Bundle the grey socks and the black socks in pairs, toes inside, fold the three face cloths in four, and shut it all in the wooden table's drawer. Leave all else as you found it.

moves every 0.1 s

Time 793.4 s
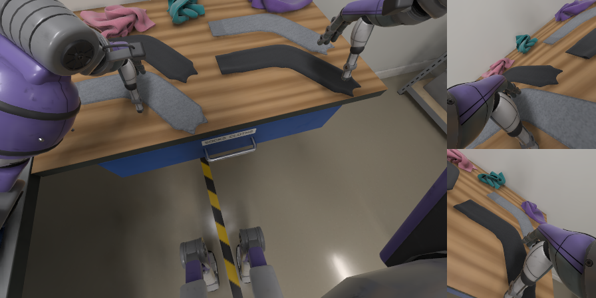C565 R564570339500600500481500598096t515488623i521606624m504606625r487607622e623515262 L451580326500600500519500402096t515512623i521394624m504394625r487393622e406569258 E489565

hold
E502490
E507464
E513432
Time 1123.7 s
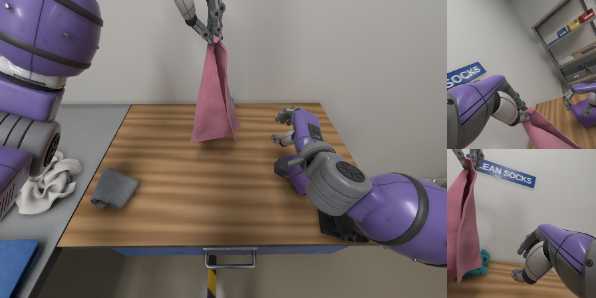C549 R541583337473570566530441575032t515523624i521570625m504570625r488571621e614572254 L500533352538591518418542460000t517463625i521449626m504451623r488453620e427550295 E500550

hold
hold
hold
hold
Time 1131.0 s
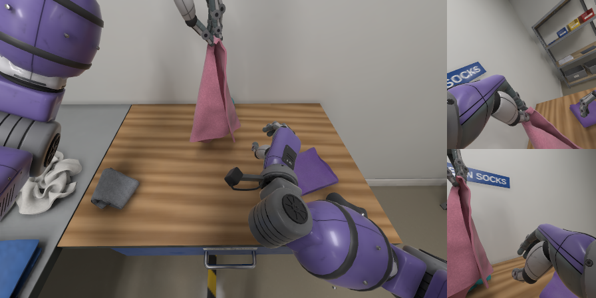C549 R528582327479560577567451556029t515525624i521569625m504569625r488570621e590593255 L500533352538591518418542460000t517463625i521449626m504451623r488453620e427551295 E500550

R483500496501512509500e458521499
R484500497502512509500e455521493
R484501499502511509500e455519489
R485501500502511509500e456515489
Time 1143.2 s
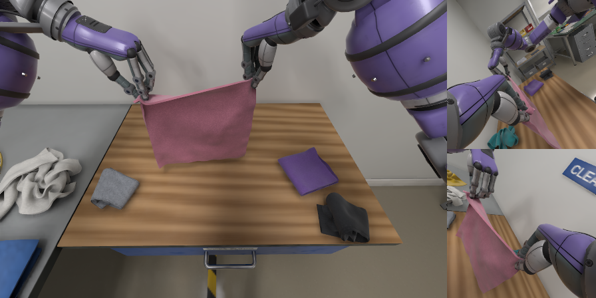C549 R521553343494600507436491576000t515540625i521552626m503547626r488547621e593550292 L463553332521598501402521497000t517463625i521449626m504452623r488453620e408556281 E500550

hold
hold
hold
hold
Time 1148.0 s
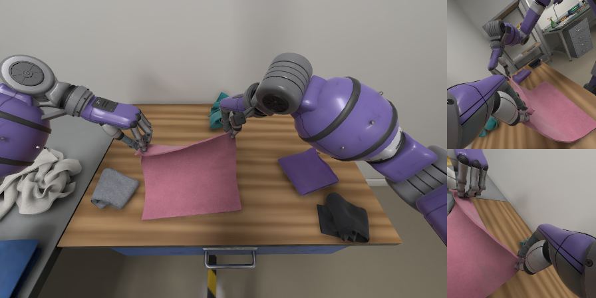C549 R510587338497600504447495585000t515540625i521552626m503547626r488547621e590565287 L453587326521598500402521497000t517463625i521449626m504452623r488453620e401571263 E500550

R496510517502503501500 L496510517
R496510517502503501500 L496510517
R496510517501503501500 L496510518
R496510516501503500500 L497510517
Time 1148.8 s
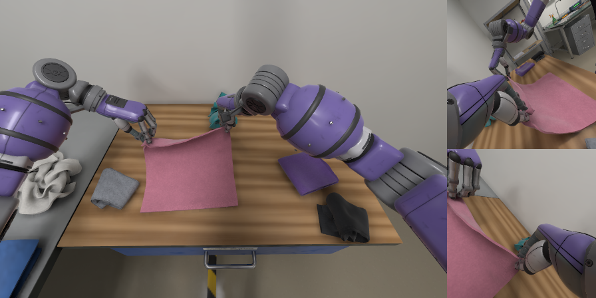C549 R507595351496600508454491588000t515540625i521552626m503547626r488547621e583568289 L450594339521598500402521497000t517463625i522449626m504452623r488453620e408571272 E500550

R499501504 L499502504
hold
hold
hold
hold
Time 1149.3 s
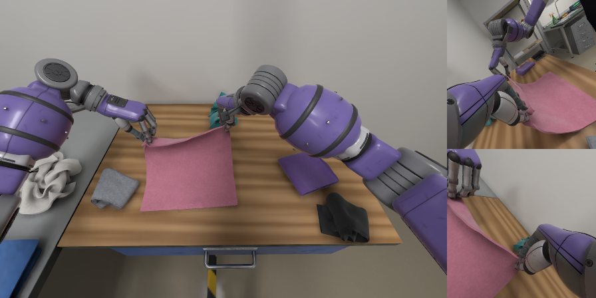C549 R506595351496600508454491589000t515540625i521552626m503547626r488547621e582568289 L450595340521598501402521497000t517463625i522449626m504452623r488453620e408571273 E500550

R501500497500501501500 L500501500
R502500493501502501500 L500502500
R502500490502503501500 L500503499
R503501487503504501500 L500503498
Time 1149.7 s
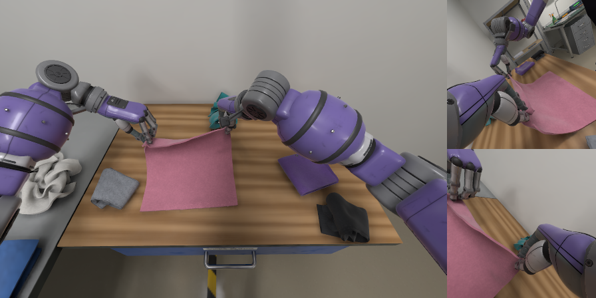C549 R507595348495599510458488590000t515540625i521552626m503547626r488547621e584569287 L450596339521598500402521497000t517463625i522449626m504452623r488453620e408571272 E500550

R503502484503504501500 L500504497
R503502483503504501500e509505491 L501505496
R502502482504504502500e509505491 L501506495500501500500
R502502483504503502500 L500506494500502501500
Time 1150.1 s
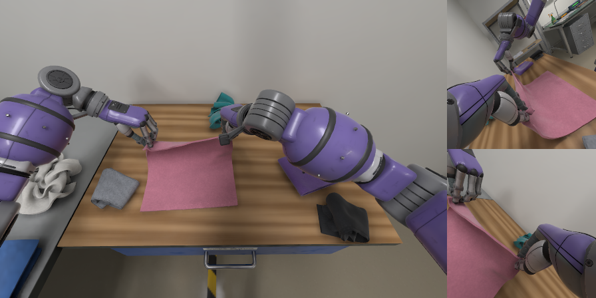C549 R508595341493598517464482591000t515540625i521552626m503547626r488547621e588572283 L450598338521598500402521498000t517463625i522449626m504452623r488453620e408572271 E500550

R502505483504502501500 L500507491500504502500
R502506483505502501500 L501507488501506503500
R501508483505501502500 L502507486501506503500
R501509484505501502500 L502507485500506503500
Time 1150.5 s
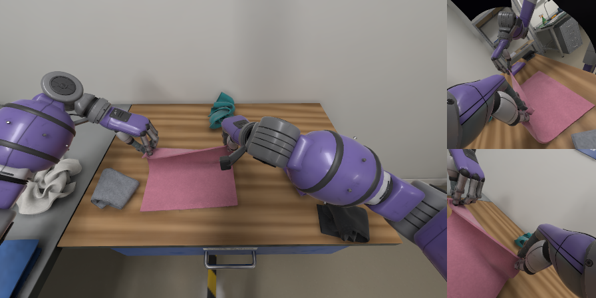C549 R509598334491597524466474591000t515540625i521552626m503547626r488547621e591577278 L451601332516599500402516506000t517463625i522449626m504452623r488453620e407573268 E500550

R501509484505501502500 L501508484500506503500
R500510484504501502500 L501508485500506503500
R501511485504501501500 L501509486500506503500
R501511486504501501500 L501510488501506503500
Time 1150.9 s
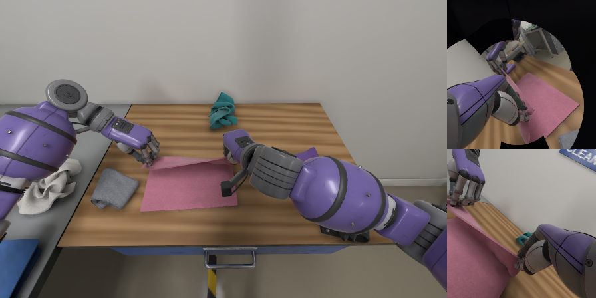C549 R509602327489595531468467589000t515540625i521552626m503547626r488547621e593581271 L451605326512599499402512515000t517463625i522449626m504452623r488453620e405575265 E500550

R501512487504501502500 L501510489501506503500
R501513488504501501500 L501511490500505503500
R501513488504501501500 L501511490500505502500
R501514487504501501500e505506485 L501511489500505502500
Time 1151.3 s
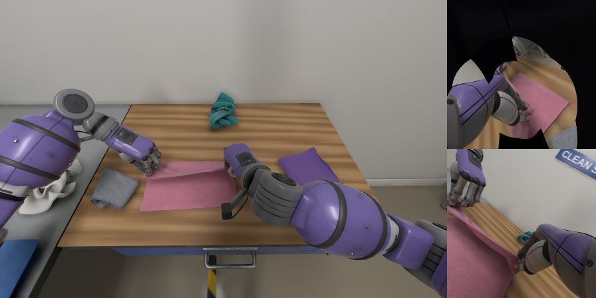C549 R509608322488592536470461587000t515540625i521552626m503547626r488547621e595585264 L451610321508600499403508523000t517463625i521449626m504452623r488453620e405576263 E500550

R501513487504501501500 L500511489500505503500
R501513488504501501500 L501511489501506503500
R501514488504501501500 L501512489501507503500
R501514487503501501500 L501511489500506503500
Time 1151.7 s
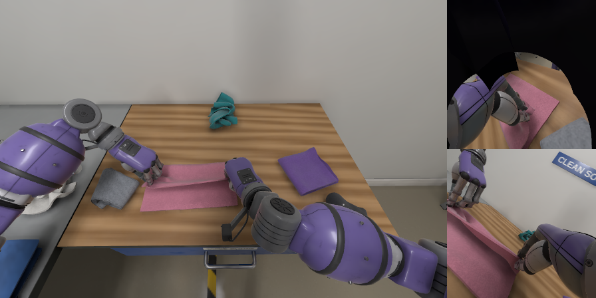C549 R510614317487590542472456585000t515540625i521552626m503547626r488547621e596588257 L452615316504600500405503531000t517463625i521448626m504452623r488453620e404577260 E500550

R501513487503501501500 L501511489500506503500
R501513488503500501500 L501511489500505503500
R501512490502500501500 L500510490500503502500
R501511491 L500509491
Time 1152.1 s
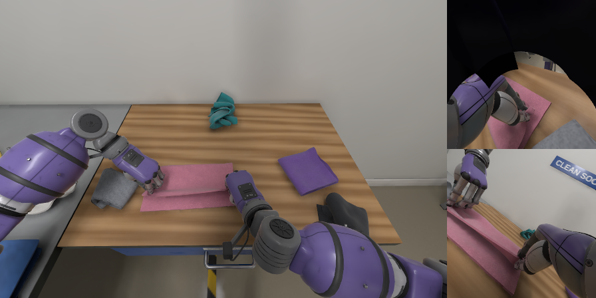C549 R510619312486588545474453584000t515540625i521552626m503547626r488547621e597591251 L452619312500600500407500537000t517463625i521448626m504452623r488453620e404578258 E500550

R500509493 L500507493
R500506495 L500505496
L500503498
hold
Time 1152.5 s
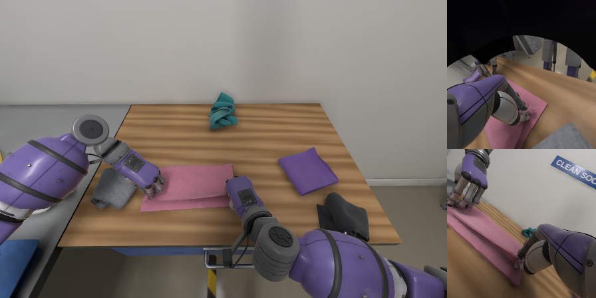C549 R510621310486588545474453584000t515540625i521552626m503547626r488547621e597592248 L452621310500600500407500537000t517463625i521448626m504452623r488453620e403579256 E500550

hold
R501498499 L500498499
R501496498 L500495498
R500494497e502498503 L499494497
R500494496 L499494496
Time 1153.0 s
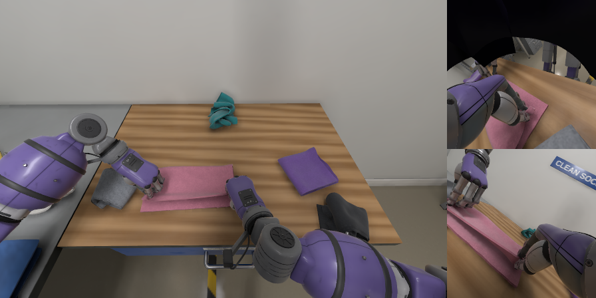C549 R510620309486588545474453584000t515540625i521552626m503547626r488547621e598591249 L452619310500600500407500537000t517463625i521448626m504452623r488453620e402578256 E500550

R500495496 L500495495
R501497496 L500497495
R501500496 L499500495
R500502496 L499502495
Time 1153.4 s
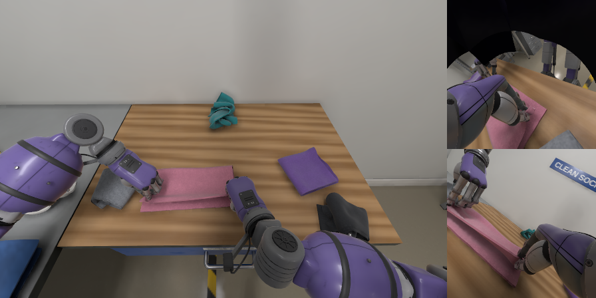C549 R510618308486588545474453584000t515540625i521552626m503547626r488547621e598591248 L452618307500600500407500537000t517463625i521448626m504452623r488453620e401578254 E500550

R500505497 L499505496
R501507497 L500507497
R501507498 L500506497
R501505499 L500505498
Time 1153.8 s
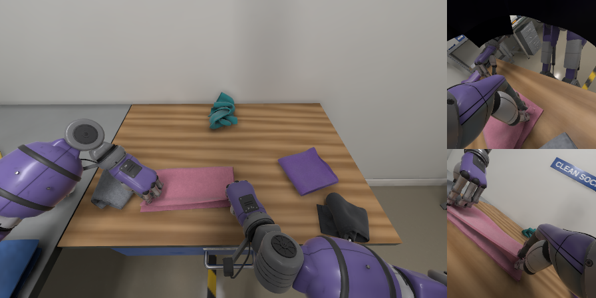C549 R510621306486588545474453584000t515540625i521552626m503547626r488547621e598592247 L452620306500600500407500537000t517463625i521448626m504452623r488453620e401578252 E500550

R500502499 L499503499
hold
R500500500
hold
Rt502523490 Lm500503499
R501500499t501514494i499491496m501500498r499506501 Lt500480491i499511495m500496501r500493502
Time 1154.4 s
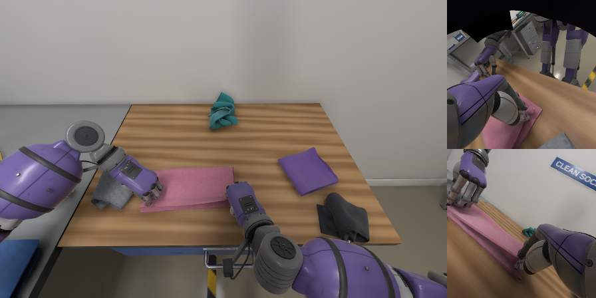C549 R510621306486588545474453584000t516540625i521552626m503547626r488547621e598592246 L452621305500600500407500537000t517463625i522448626m504452623r488453620e401578252 E500550

R501499498t500497498i500507500m500515501r499516501 L499499500t498501498i500491501m500483503r499484502
R501499498t499485500i500516500m500520501r499520500 L498499501t498517499i499481499m500479502r499475502
R501499498t499482501i500517499m501516500r501513500 L498499501t498522500i498481499m500483501r500482500
R501499498m501512499r501510500 L499499500i499485498m500487500r501488500
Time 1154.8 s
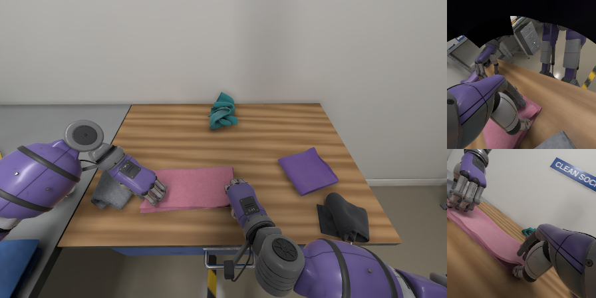C549 R511621305486588545474453584026t515526624i521569626m504566625r487567622e599592246 L451621306500600500407500537033t515478624i521429626m504431625r487429622e400578252 E500550

R501499498t500494500i500504499m500506499r501505500 L499499500t500506500i500494499m500493500
R501499497 L499499501
Ri500499500 L498499501
R500499498t500498500 L498499501
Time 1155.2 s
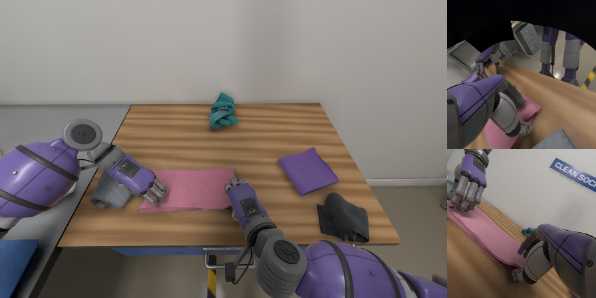C549 R511620304486588545474453584032t515523624i521570625m504571625r488571622e599591245 L450620306500600500407500537041t515481624i521425625m504426625r488425622e400578252 E500550

R500499498 L499499500
R501499498t500499500 L499498500
R501499498t500501500m500499500 L499499501
R500499499 L498499501
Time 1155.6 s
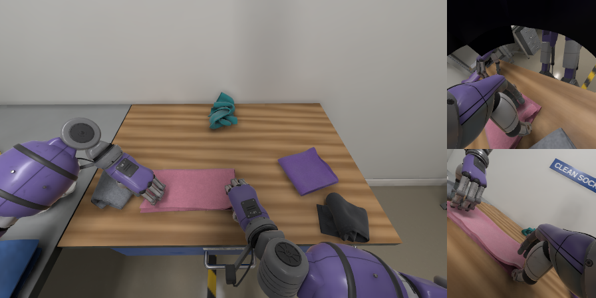C549 R511620303486588545474453584032t515523624i521570625m504570625r488571622e599591245 L450620306500600500407500537041t515481624i521425625m504426625r488425622e400577252 E500550

R500499500
R500498500 L499499500
R500498500 L500499500
L500498501
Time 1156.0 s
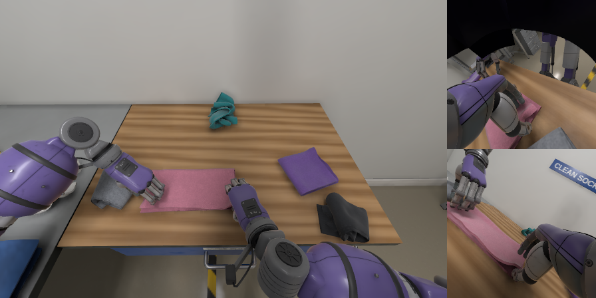C549 R511619303486588545474453584031t515524624i521570625m504570625r488571622e599591245 L449619306500600500407500537041t515481624i521425625m504426625r488425622e400577252 E500550

R500499500 L500498500
R502497501498499499500 L499497499
R505495502495497498500 L498494498
R508493503492495497500 L498490497
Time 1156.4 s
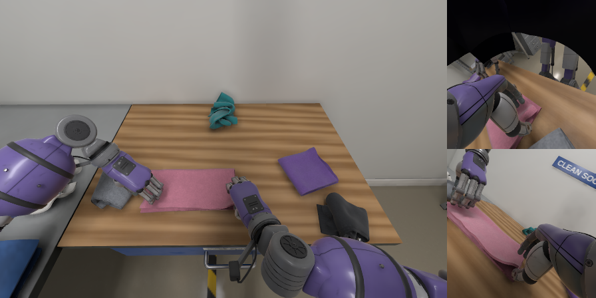C549 R513618304486591540470458585031t515524624i521570625m504570625r488571622e601590247 L449617306500600500407500537041t515481624i521425625m504426625r488425622e399576252 E500550

R510491504490494496500 L499488496
R512489506489493496500e515476523 L499487497
R513488508488492495500e516472524 L499487498
R513487510490491495500 L501488500500498500500
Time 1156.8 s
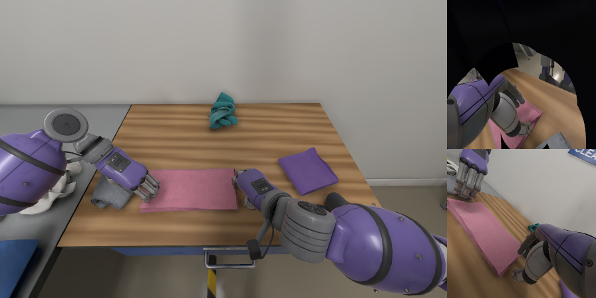C549 R518613306489597523458474587031t515524624i521570625m504570625r488571622e607580255 L449611305500600500407500536041t515481624i521425625m504425625r488425622e397574252 E500550

R513486512492490495500 L502489502500496500500
R513487514493489496500 L504490504500496500500
R512487517494489496500 L505490506500496500500
R512487519495489496500 L507491507500495500500
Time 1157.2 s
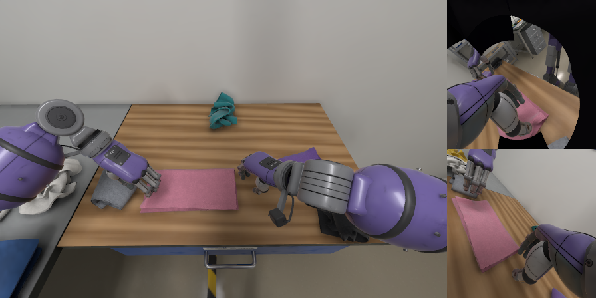C549 R524608313493599513443486581031t515524624i521570625m504570625r488571622e612568262 L450607307500600500405500530041t515481624i521425625m504425625r488425622e397574253 E500550

R513488521494489496500 L509492508500495500500
R513488521494490496500 L509493509500495500500
R513488522494489497500 L510494509500495500500
R513489521495489497500 L510494508500495499500
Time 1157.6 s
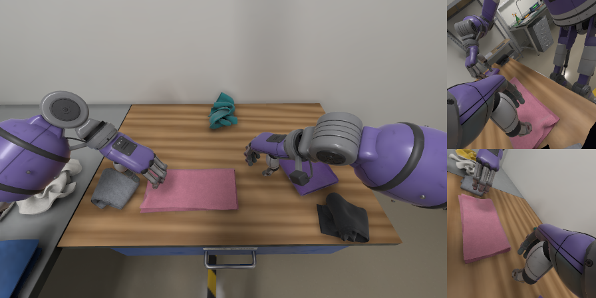C549 R530603322497600503430496571031t515524624i521570625m504570625r488571622e614559267 L455604310500600500403500523041t515481624i521425625m504425625r488425622e400574257 E500550

R514490520496490497500 L510495507500495499500
R514491519497490498500 L510495507500494500500
R514492518499489499500 L510496506500494500500
R515492518500489500500 L511496506500494500500
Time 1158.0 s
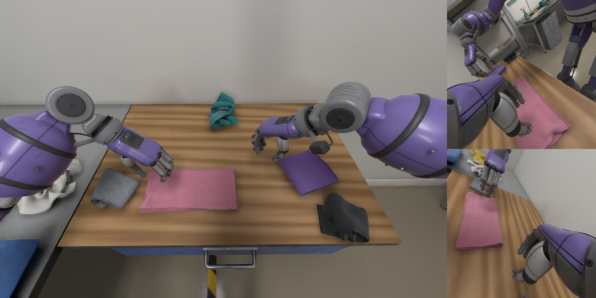C549 R536599330500600500419500559031t515524624i521570625m504570625r488571622e614554270 L459602313500600499401500514041t515481624i521425625m504425625r488425622e402575259 E500550

R516493517500490500500 L511496506500493500500
R515494516500491500500 L511497505501493500500
R513495515500492500500 L510498504501494500500
R511497511500494500500 L508499503500496500500
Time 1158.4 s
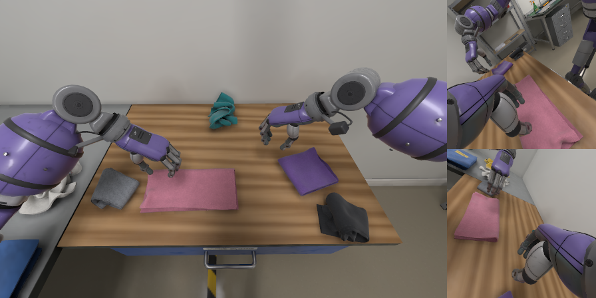C549 R542596337499600500412499547031t515524624i521570625m504570625r488571622e614552272 L464601315500600500400500505041t515481624i521425625m504425625r488425622e403576261 E500550

R508497508501495500500 L506499503500497500500
R504498504
R501500501 L501500500
hold
hold
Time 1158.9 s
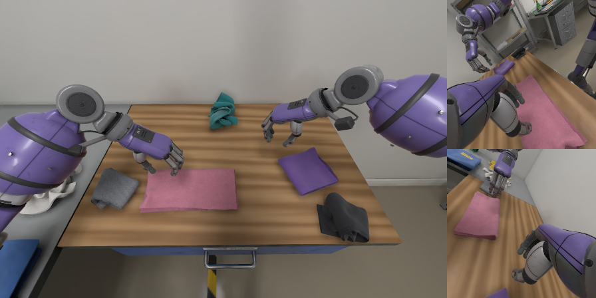C549 R544596338499600501411499545031t515524624i521570625m504570625r488571622e613552273 L465601316500600500400500503041t515481624i521425625m504425625r488425622e404576262 E500550

R500500500
hold
R502500501 L504500500t500499500i500499500r500502500
R505500502499501499500 L510500499t500494499i500502500m500501500
R510500503499502499500 L519500499t500498500i500501500m500502500
R513500504500502500500e505495496 L527500499500499501500t500497500m500501500
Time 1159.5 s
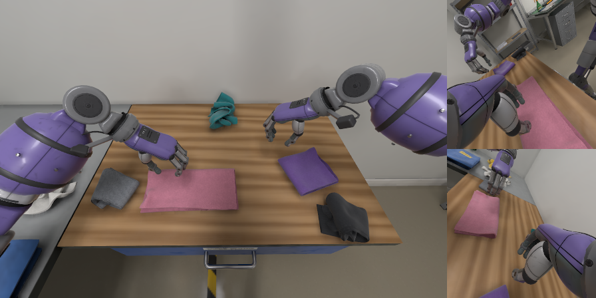C549 R546595339500600500411500546031t515524624i521570625m504570625r488571622e614551272 L469601316500600500400500503036t515477624i521427625m504426625r488427622e407578263 E500550

R516501504500503500500 L532500499500499502500t501491499i500505500m500503500
R517500505500503500500 L534501498t500499500i500500501m500500501
R518500505500503500500 L535501498500499501500t500504500i500500501
R517500505500503500500 L534502498500499501500t499506501i500499500
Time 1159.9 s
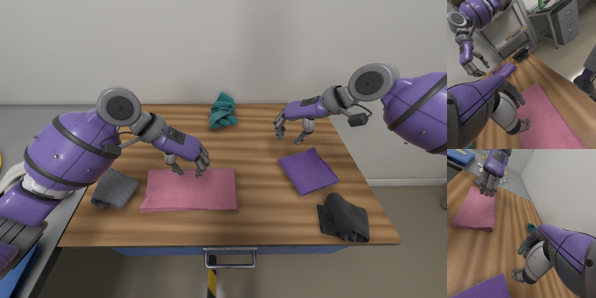C549 R553595341500600500413500550031t515524624i521570625m504570625r488571622e616550270 L484601315497600500400497501033t515475624i521428626m504427626r488427622e415580269 E500550

R515500505500504500500 L532503498500499502500
R514500504500504500500 L529503498m500500499
R513500504500503500500 L527503499501499501500
R512500504500503500500 L525504499501499501500
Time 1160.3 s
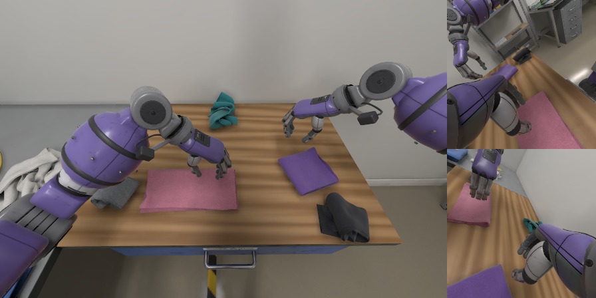C549 R559595343500600500416500554031t515524624i521570625m504570625r488571622e617549268 L497602314495600500400495500036t515479624i521428625m504427625r488427622e424582274 E500550

R510500503500504500500 L522505499500499501500
R509500503501504500500 L520505499500500502500
R508500502501503500500 L518505499500500502500
R507500502500503500500 L515506499500499501500
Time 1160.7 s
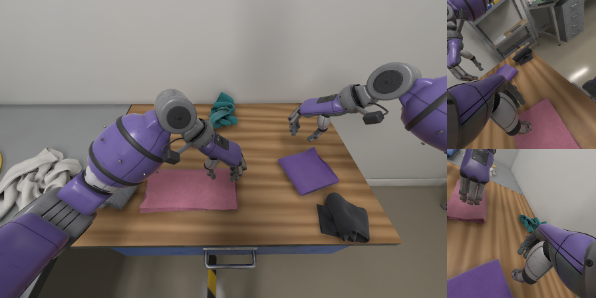C549 R564595344500600500419499558031t515524624i521570625m504570625r488571622e618549266 L506604314492600500400492499036t515479625i521428625m504427625r488427622e431584278 E500550

R504500502500503500500 L512507499500499501500
R503500501500503500500 L510507500500499501500
R502500500500503500500 L508509500501499501500
L506512500
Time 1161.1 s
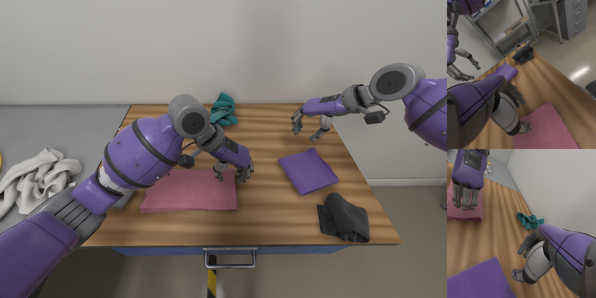C549 R565595345500600500422499562031t515524624i521570625m504570625r488571622e619549266 L510608314490600500401490498036t515479625i521428625m504427625r488427622e435585278 E500550

R500500500500501500500 L504517500500500501500
L502524500
L501526500
L501524500
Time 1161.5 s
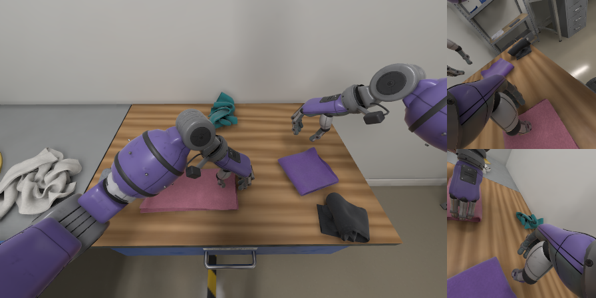C549 R565595345500600500422499563031t515524624i521570625m504570625r488571622e619549266 L511617314489599499401489498036t515479625i521428625m504427625r488427622e435588275 E500550

L500517500
L500513499
L500508500
L500504500
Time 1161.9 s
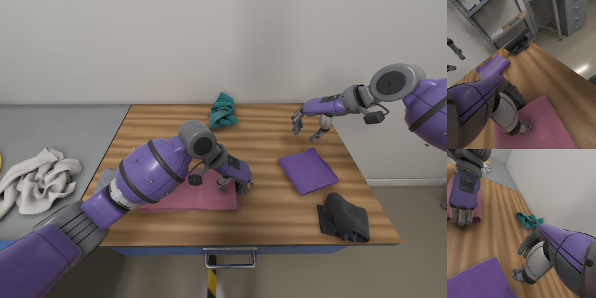C549 R565595345500600500422499563031t515524624i521570625m504570625r488571622e619548266 L512623314489599500401489498036t515479625i521428625m504427625r488427622e435589273 E500550

hold
hold
L498502500t500494500i500504501m500504501r500506500
L497502500
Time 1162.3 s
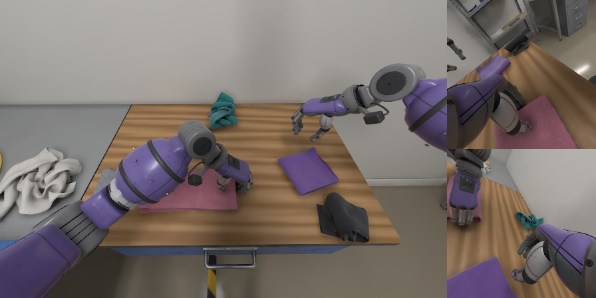C549 R565595345500600500422499563031t515524624i521570625m504570625r488571622e619549266 L511623314490599500401490498033t515477625i521429626m504429626r488430622e435589273 E500550

L496503500t500494500i500505500m500505500r500506500
L496503500t500494499i500508499m500506499r500506500
L496503500t500494500m500506500r500506500
L496503500t500495500i500506500m500505500r500506500
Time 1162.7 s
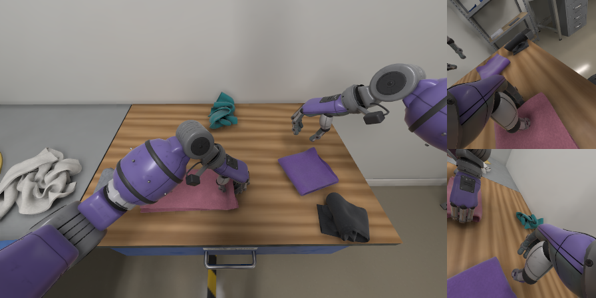C549 R565595345500600500422499563031t515524624i521570625m504570625r488571622e619549266 L510623314490599500401490498020t515472625i521437625m504436626r488438622e434589273 E500550

L497502499500500500500t500495500i500504500m500505500r500506500
L497502499t500495500i500505500m500506500r500506500
L497502500t500494500i500505500m500505500r500506500
L497503500t500494500i500505500m500506500r500506499
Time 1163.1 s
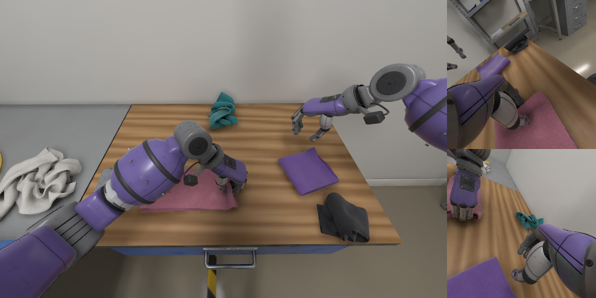C549 R565595345500600500422499563031t515524624i521570625m504570625r488571622e619549266 L509623314489599500401490497010t515467625i521442626m504443626r488445622e433589273 E500550

L497503500t500494500i500506500m500506500r500506499
L497503500t500497500i500506500m500506500r500506500
L497503500t500498499i500508499m500507499
L497504500i500509498m500508499r500503500
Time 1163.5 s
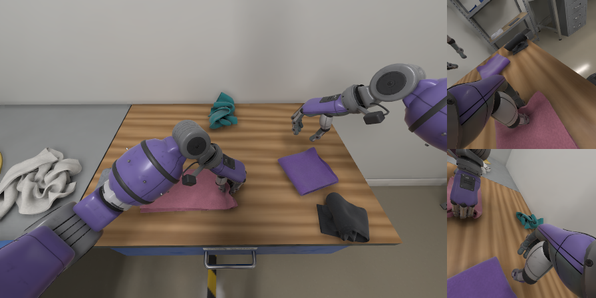C549 R565595345500600500422499563031t515524624i521570625m504570625r488571622e619549266 L508623314490599500401490498005t515467625i522447627m504448627r488452622e433589273 E500550

Lt501488497m500504498
Lt502476493i498511495m501506496
Lt503466487i498516492m501508494
Lt504465485i498518491m501510494
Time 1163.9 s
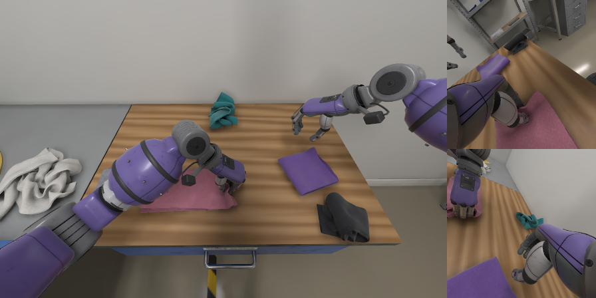C549 R565595345500600500422499563031t515524624i521570625m504570625r488571622e619549266 L508623314490599500401490498002t513464625i517447626m504447626r488453622e433589273 E500550

hold
L499503500
Lt505468486
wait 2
L499500499
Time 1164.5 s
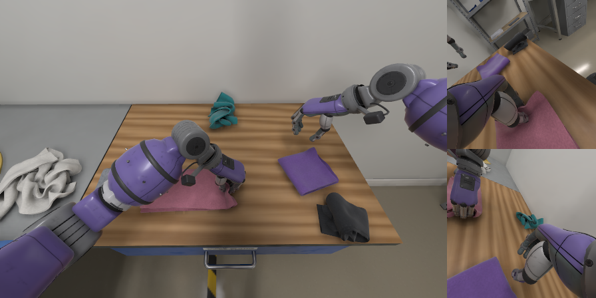C549 R565595345500600500422499563031t515524624i521570625m504570625r488571622e619549266 L508623314490599500401490498002t514463625i519447626m503447626r488453622e433589272 E500550

L498495499499500499500
L496490500500500498500
L495485500500500497500
L495482500500500497500
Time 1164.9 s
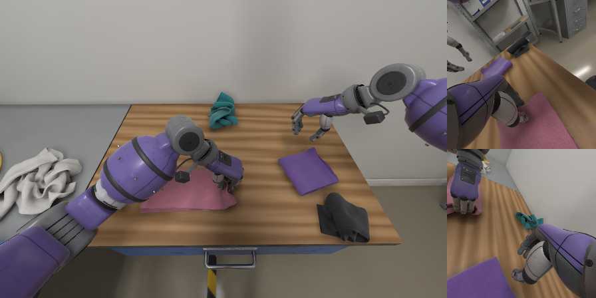C549 R565595345500600500422499563031t515524624i521570625m504570625r488571622e619548266 L506618314493600500400493498001t514463625i520446626m503447626r488453622e431588272 E500550

L494482500500500497500
L493482500500500497500
L492483500500500498500
L491483500500500498500
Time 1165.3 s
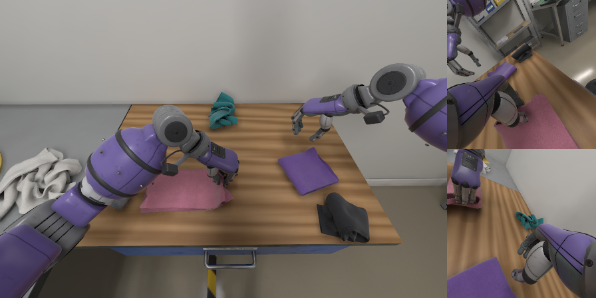C549 R565595345500600500422499563031t515524624i521570625m504570625r488571622e619548266 L504610314497600500400497498001t514463625i520446626m503447626r488453622e427586273 E500550

L490484500499500497500
L488485500500500497500
L487486500500500498500
L486486500500500498500
